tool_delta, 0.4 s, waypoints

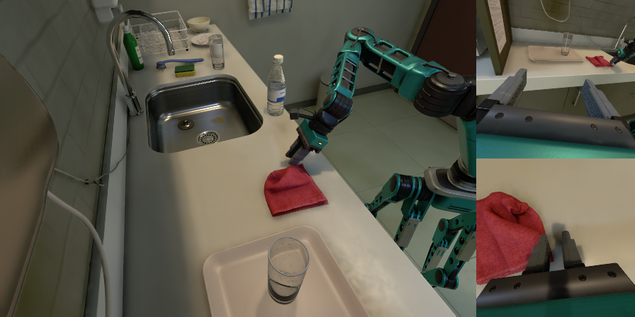R 142 564 581, -51 86 -7, -13 0 99, 24. L 704 412 111, -99 11 0, 0 5 100, 94. Camera 592, -4 69 72, 100 5 0

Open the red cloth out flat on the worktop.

R514499477500500499500 L500500500
